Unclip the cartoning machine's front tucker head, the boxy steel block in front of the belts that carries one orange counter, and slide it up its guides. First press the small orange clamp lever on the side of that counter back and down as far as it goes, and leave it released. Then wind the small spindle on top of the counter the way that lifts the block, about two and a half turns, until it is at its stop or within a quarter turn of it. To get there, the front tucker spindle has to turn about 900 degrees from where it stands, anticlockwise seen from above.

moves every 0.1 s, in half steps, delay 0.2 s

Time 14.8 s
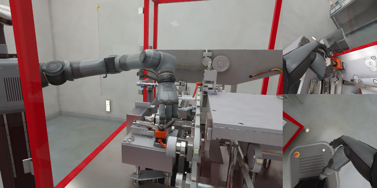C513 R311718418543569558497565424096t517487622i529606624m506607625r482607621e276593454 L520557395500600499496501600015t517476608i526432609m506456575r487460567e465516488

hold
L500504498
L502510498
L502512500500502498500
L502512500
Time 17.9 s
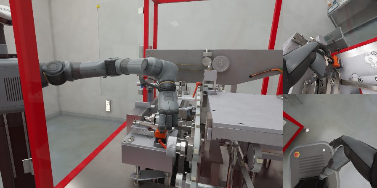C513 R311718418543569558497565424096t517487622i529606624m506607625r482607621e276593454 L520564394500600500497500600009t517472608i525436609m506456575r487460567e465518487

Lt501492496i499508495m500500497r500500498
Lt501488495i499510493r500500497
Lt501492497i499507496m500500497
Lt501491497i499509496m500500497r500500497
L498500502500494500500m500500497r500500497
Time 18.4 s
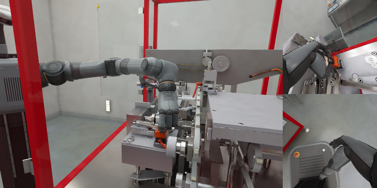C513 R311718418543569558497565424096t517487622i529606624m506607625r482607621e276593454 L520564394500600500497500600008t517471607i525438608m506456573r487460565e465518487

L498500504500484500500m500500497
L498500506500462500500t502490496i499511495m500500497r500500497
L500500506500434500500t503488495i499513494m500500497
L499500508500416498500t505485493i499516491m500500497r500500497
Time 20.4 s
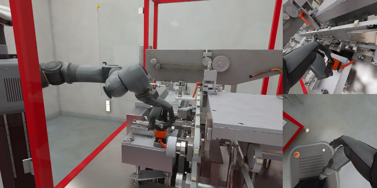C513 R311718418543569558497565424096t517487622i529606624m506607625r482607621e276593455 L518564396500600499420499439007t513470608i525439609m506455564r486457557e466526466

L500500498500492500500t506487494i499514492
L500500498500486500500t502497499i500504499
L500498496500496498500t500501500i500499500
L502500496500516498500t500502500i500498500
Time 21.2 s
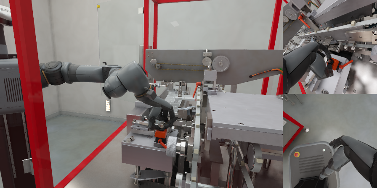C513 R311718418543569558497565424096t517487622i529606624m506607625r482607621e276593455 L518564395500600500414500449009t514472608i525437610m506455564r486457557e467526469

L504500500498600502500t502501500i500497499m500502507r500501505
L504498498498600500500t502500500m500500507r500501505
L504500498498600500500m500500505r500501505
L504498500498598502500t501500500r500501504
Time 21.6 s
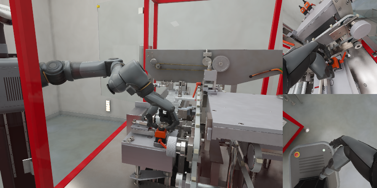C513 R311718418543569558497565424096t517487622i529606624m506607625r482607621e276592454 L519564395500600500402499518015t515476608i526432609m506456569r487458561e465518487

L504498500498592502500m500500502r500501503
L504498498498590500500
L504498496498588500500
L504500494500588500500e513526459
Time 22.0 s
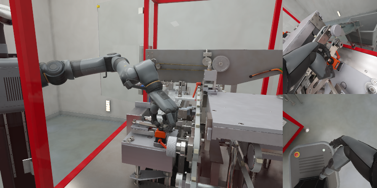C513 R311718418543569558497565424096t517487622i529606624m506607625r482607621e276592454 L519564395500600501438499578015t517475608i526432609m506456574r487459566e463513495

L500500496500572502500
L498500496498536502500
L498500500500510500500
hold
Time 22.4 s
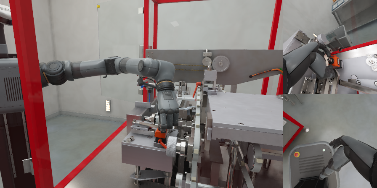C513 R311718418543569558497565424096t517487622i529606624m506607625r482607621e276593454 L520564394500600500493500600014t517475608i526432609m506456575r487460566e465517488

hold
hold
hold
L502500500
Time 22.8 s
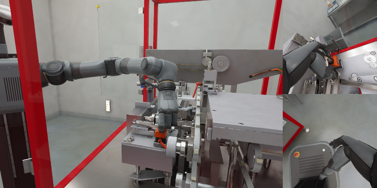C513 R311718418543569558497565424096t517487622i529606624m506607625r482607621e276593454 L520564394500600500498500600014t517475608i526432609m506456575r487460566e465518487

L502500500
hold
hold
Lt501495500i500505500
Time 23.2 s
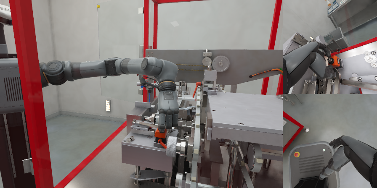C513 R311718418543569558497565424096t517487622i529606624m506607625r482607621e276593454 L520564394500600500498500600014t517475608i526432609m506456575r487460566e465518487

hold
hold
Lt500498500i500500501
Lt500500499i500503499
Lt501492496i499511495m500500498r500500498
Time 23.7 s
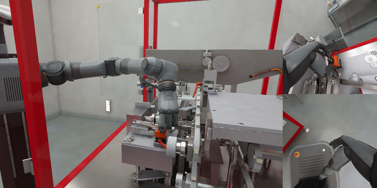C513 R311718418543569558497565424096t517487622i529606624m506607625r482607621e276593454 L520564394500600500497500600009t517471608i526436609m506456575r487460566e465518487

Lt502484492i498518489m500500497r500500497
Lt503482492i499518489
L500500502500494500500t503480491i499519489m500500497r500500497
L500500502500482500500m500500497r500500497
L500500502500462500500i499520488m500500497
L500500504500434498500m500500497r500500497
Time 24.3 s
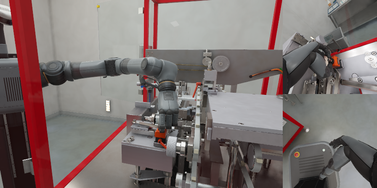C513 R311718418543569558497565424096t517487622i529606624m506607625r482607621e276593454 L520564394500600500496500600007t517470607i525438609m506456572r487460563e465518487

L500500506500416498500
L500502506498414500500t506480490m500500497r500499497
L500502504498412500500
L498502504500410500500m500500497r500499498
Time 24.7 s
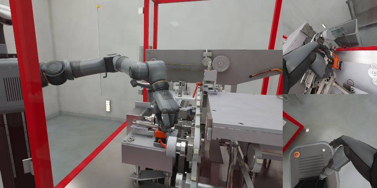C513 R311718418543569558497565424096t517487622i529606624m506607625r482607621e276593454 L520564395500600501455499589006t514470608i525438609m506456568r487460560e463513494

L498502502500406498500
L496502502500404498500
L496502502500406500500m500499499r500499499e516534439
L496502500500404500500
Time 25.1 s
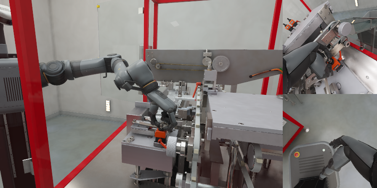C513 R311718418543569558497565424096t517487622i529606624m506607625r482607621e276593454 L519564395500600500409500542006t514470608i525438609m506456565r487458557e464515492

L496502498500404500500
L496502496500404500500t509480489e503532408
L496502496502418500500
L498502496502450500500
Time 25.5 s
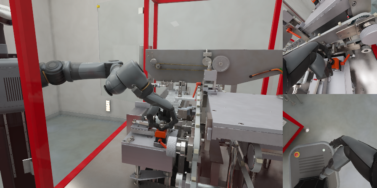C513 R311718418543569558497565424096t517487622i529606624m506607625r482607621e276593454 L519564396500600499404500474006t513470608i525439609m506455564r486458556e467522478

hold
hold
hold
L502502496500492502500t509482490i499517489
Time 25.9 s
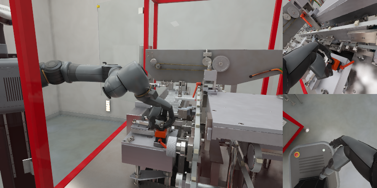C513 R311718418543569558497565424096t517487622i529606624m506607625r482607621e276593454 L518563396501600500421501439006t513470608i525439609m506455564r486458556e466526467

L502500496500488502500t504491497i499508496
L502502496500498502500t500501500i500499500
L502502496500516502500
L504502496500550502500t500502500i500498500
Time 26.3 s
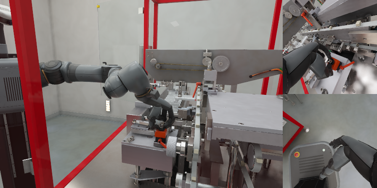C513 R311718418543569558497565424096t517487622i529606624m506607625r482607621e276593454 L518563396501600500424500436006t513470608i525439609m506455564r486458556e466526465

L504504498500582502500t500503500i500497500
L504502502500596502500t500505501i500496500e499466590
L502500504500598502500t502505500i500495500m500501505r500501504
L504500502500600502500t504504500m500502507r500502506
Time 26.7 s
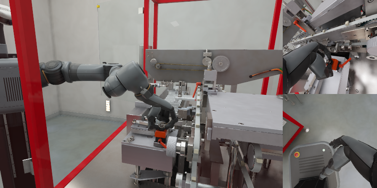C513 R311718418543569558497565424096t517487622i529606624m506607625r482607621e276593454 L519564395500600500406500465009t513472608i525437609m506455564r486458556e467524474

L504500498498600502500t503500499m500502508r500502508
L504498498498600502500t502499500m500500506
L504498498498598502500m500499504r500500504
L504498498498592502500t501499500
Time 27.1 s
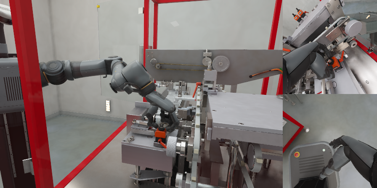C513 R311718418543569558497565424096t517487622i529606624m506607625r482607621e276592454 L519564395500600501407500536016t516477608i526432609m506457570r487459562e464516490

L504500496498590502500m500499502r500500502
L504500496498588502500
L502500494498588502500e511526461
L500500496498570500500
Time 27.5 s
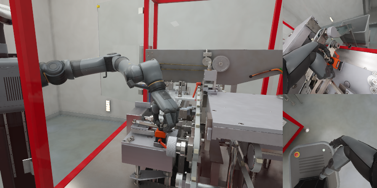C513 R311718418543569558497565424096t517487622i529606624m506607625r482607621e276592454 L520564395500600501451499587015t517475608i526432609m506456574r487460566e463513494

L498498498498536500500
L498498500500510500500
hold
hold
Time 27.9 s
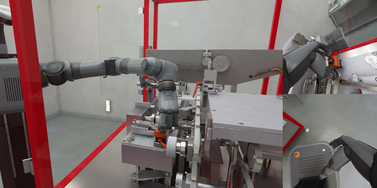C513 R311718418543569558497565424096t517487622i529606624m506607625r482607621e276593454 L520564394500600499497501600015t517475608i526432609m506456575r487460567e465518487

hold
Lt500497500i500503500
Lt500495500i499505500
Li499505500
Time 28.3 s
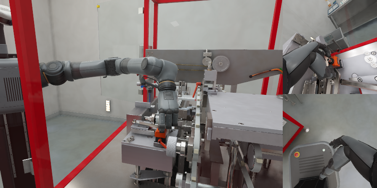C513 R311718418543569558497565424096t517487622i529606624m506607625r482607621e276593454 L520564394500600500498500600015t517475608i526432609m506456575r487460567e465518487

Li499505500
Lt500503499i500501499
Lt501495497i499508496m500500498r500500499
Lt502487494i499514492m500500497r500500497
Lt503481491i499519488
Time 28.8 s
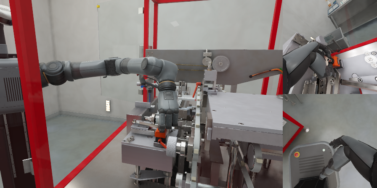C513 R311718418543569558497565424096t517487622i529606624m506607625r482607621e276593454 L520564394500600500497500600010t517472608i525437609m506456575r487460567e465518487

L500500502500498500500t503482492i499518489m500500497r500500497
L500500502500488500500t503481491i498520488m500500497r500500497
L500500502500474500500m500500497r500500497
L500500504500450500500t504481491m500500497r500500497
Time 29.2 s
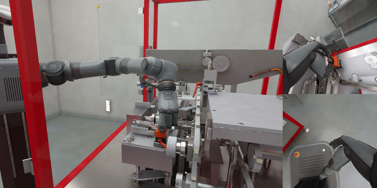C513 R311718418543569558497565424096t517487622i529606624m506607625r482607621e276593454 L520564394500600500496500600007t517470607i525438609m506456571r487460563e465518487

L502502504500428498500m500500497r500500497
L500502506500416498500
L500502504500414500500m500500497r500499497
L498502504500412500500
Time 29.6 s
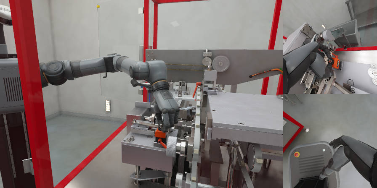C513 R311718418543569558497565424096t517487622i529606624m506607625r482607621e276593454 L520564395500600500456500590007t515470607i525438609m506456568r487460560e464514493

L498502504500408498500
L496502502500406498500t507481490m500499498r500499499
L496504502500404498500e516532447
L496504500500406500500
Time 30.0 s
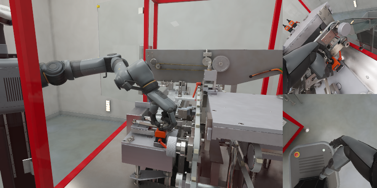C513 R311718418543569558497565424096t517487622i529606624m506607625r482607621e276593454 L519564395500600500410500544007t514470608i525438609m506456565r487459557e463514493

L496504500500406500500
L496504498500404500500
L496504498502404500500e501528406
L496504496502430500500
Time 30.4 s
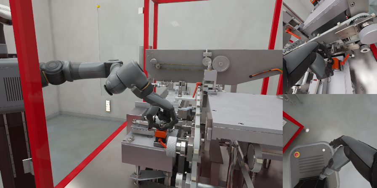C513 R311718418543569558497565424096t517487622i529606624m506607625r482607621e276593454 L519563396500600499403500476007t515470607i525438609m506455564r487458557e466521480

L498504496502468500500
hold
hold
L500504498502498502500t507481491r500499500
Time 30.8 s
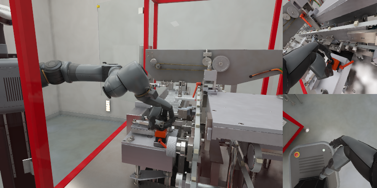C513 R311718418543569558497565424096t517487622i529606624m506607625r482607621e276593454 L518563396501600499421500439007t514470607i525438609m506455564r487458557e466525467

L500502498502492502500t503491496i499510495
L500500498502488500500t500501500i500501500r500501500
L500500498500498500500i500499500r500501500
L500500498500516502500t500502500i500498500
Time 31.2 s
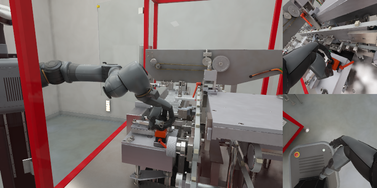C513 R311718418543569558497565424096t517487622i529606624m506607625r482607621e276593454 L518563396500600500423500436007t514470607i525439609m506455564r486457557e466525465

L502502500500550502500t500503500i500497499
L504502500500582500500t500504500i500496500
L504500504500596500500t502504500i501495499m500501504r500501504
L502498504500600502500t503502500m500502507r500501505
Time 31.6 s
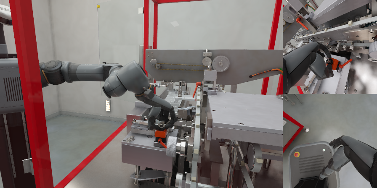C513 R311718418543569558497565424096t517487622i529606624m506607625r482607621e276593454 L518564395500600500410500456011t514473607i526436609m506455564r487458557e467524469

L502498500500600502500i500499500m500502507r500501505
L504498498498600502500m500500507r500501506
L504500496498600502500t501499500r500500505
L504500498498600502500r500500504e486470533
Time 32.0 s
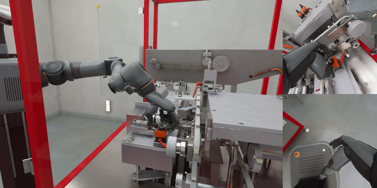C513 R311718418543569558497565424096t517487622i529606624m506607625r482607621e276593454 L519564396500600501404500527015t516476607i526432609m506457571r487459562e465518487

L504498498498594502500
L504498498498588500500m500500501
L504500496498588500500
L504500496498588502500
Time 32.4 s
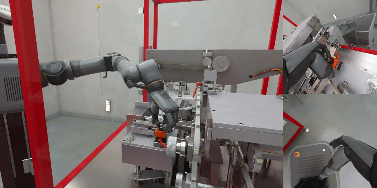C513 R311718418543569558497565424096t517487622i529606624m506607625r482607621e276593454 L520564395500600501445499583014t517475607i526433609m506456574r487460566e463512494

L500500494498570502500
L498500496498536500500
L498498500
hold
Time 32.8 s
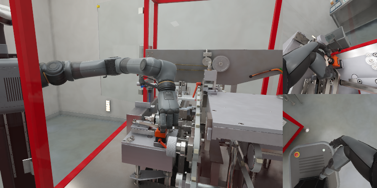C513 R311718418543569558497565424096t517487622i529606624m506607625r482607621e276593454 L520564394500600499496501600014t517475607i526433609m506456575r487460566e465517488

L500498502502500500500
hold
hold
Lt500496501i499505500
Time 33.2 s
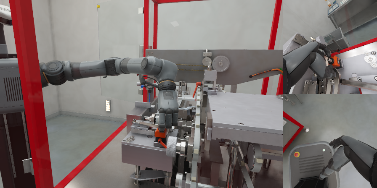C513 R311718418543569558497565424096t517487622i529606624m506607625r482607621e276593454 L520563394500600500498500600014t517475607i526433609m506456575r487460566e465518487

L498500500
Lt500496500i499505499
Lt500497500i500500499
Lt501498498i500505497
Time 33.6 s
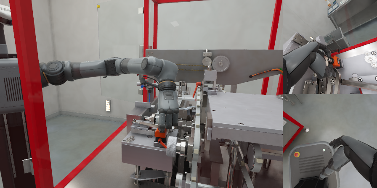C513 R311718418543569558497565424096t517487622i529606624m506607625r482607621e276593454 L520564394500600500498500600009t517472608i525436610m506456575r487460566e465518487

Lt502491495i499512494m500500497r500500498
Lt503485492i499518490r500500497
Lt503484493m500500497
L500498502500494500500t503483492i499518490m500500497r500500497
L500500502500482500500t503481491i499519489m500500497r500500497
L500500502500462500500m500500497
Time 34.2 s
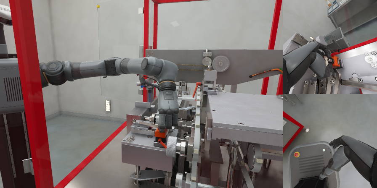C513 R311718418543569558497565424096t517487622i529606624m506607625r482607621e276593454 L520564394500600500498500600007t517471607i525438608m506456572r487460564e465518487

L500500504500436498500m500500497r500500497
L500500506500420498500t505483492i499517490m500500497
L498500506500414500500t506484492i499516491m500500497r500499497
L498502504498414500500t506482491i499518489m500500497
